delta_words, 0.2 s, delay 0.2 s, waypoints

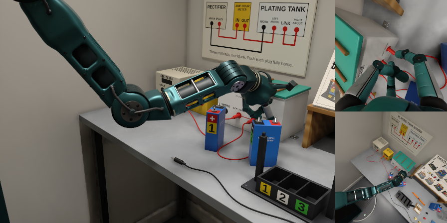R 302 341 864, 41 83 37, -68 55 -48, 29, tips 0 29 106, 17 10 152, -17 10 152. Base. Camera 437, 0 35 94, 100 0 0

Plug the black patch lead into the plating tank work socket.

R right 23 up 67 near 17 tipaway 31 cw 10 tipleft 3 open 1t500500498i500500500m499501500 B501500500
